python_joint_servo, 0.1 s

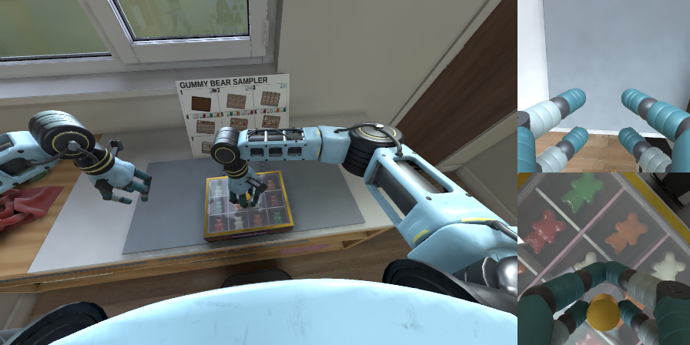R joints 76 12 -92 93 84 -98 -53, 368 -7 83, -18 -19 -97, -72 70 0, 0, tips 18 -3 130, 19 7 131, -19 18 131, -19 -19 131. L joints 88 79 -91 124 -92 88 -41, 386 308 158, 0 0 -100, 7 -100 0, 27, tips 19 21 131, 19 -22 131, -19 -21 131, -19 21 131. Torso joints 705. Base. Camera 125 -6 593, 56 -7 -83, -11 -99 0
right.servo_j([1.320, 0.201, -1.602, 1.619, 1.473, -1.713, -0.932])
right.gripper.move(0.000)
right.move_thumb(0.018, -0.003, 0.130)
right.move_index(0.019, 0.007, 0.131)
right.move_middle(-0.019, 0.018, 0.131)
right.move_ring(-0.019, -0.019, 0.131)
left.servo_j([1.544, 1.387, -1.587, 2.167, -1.601, 1.540, -0.716])
left.gripper.move(0.027)
left.move_thumb(0.019, 0.021, 0.131)
left.move_index(0.019, -0.022, 0.131)
left.move_middle(-0.019, -0.021, 0.131)
left.move_ring(-0.019, 0.021, 0.131)
torso.move(0.705)
base.move(0.000, 0.000, 0.000)

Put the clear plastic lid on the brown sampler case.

right.servo_j([1.316, 0.201, -1.605, 1.618, 1.468, -1.708, -0.933])
right.move_thumb(0.018, 0.015, 0.119)
right.move_index(0.019, -0.021, 0.112)
right.move_middle(-0.019, -0.013, 0.114)
right.move_ring(-0.019, 0.011, 0.116)
left.move_index(0.019, -0.022, 0.132)
